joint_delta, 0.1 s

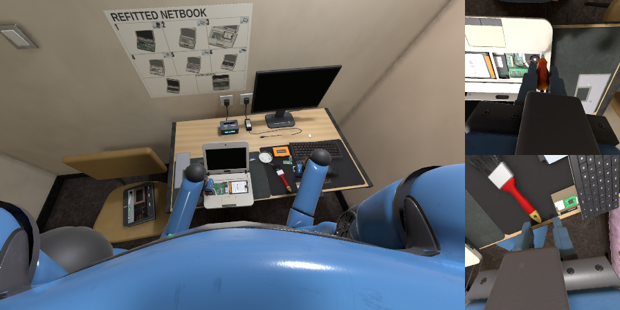R joints 28 -5 115 0 -110 -18, 358 -364 855, -1 1 -100, -18 -98 -1, 32. L joints -23 -11 123 0 -111 -166, 332 109 863, 0 0 -100, 16 99 0, 20. Torso joints 705. Base. Head -5 60. Camera 96 -6 1614, 49 -4 -87, -8 -100 0

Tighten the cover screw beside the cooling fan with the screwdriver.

R500500501500500500500 L499503510500487606480 B500500500
